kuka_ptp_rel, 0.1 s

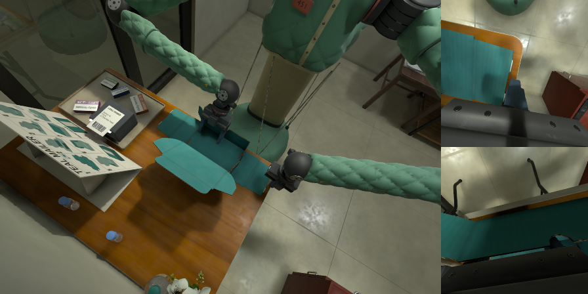R joints 58 48 -93 133 31 -86 91, 548 -123 768, 42 -1 -91, 3 100 0, 80. L joints 85 51 -114 122 72 -65 73, 592 192 766, -1 -5 -100, 4 100 -5, 0. Torso joints 674. Base. Camera 966 66 1565, -44 -14 -89, -51 85 12

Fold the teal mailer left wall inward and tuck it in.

R: PTP_REL {A1 -0.10, A2 -0.02, A3 -0.07, A4 -0.10, A5 -0.16, A6 0.09, A7 0.02}
L: PTP_REL {A1 -0.70, A2 0.03, A3 0.59, A4 -0.16, A5 -0.05, A6 0.76, A7 -0.20}
SET_torso({t1 1.6})
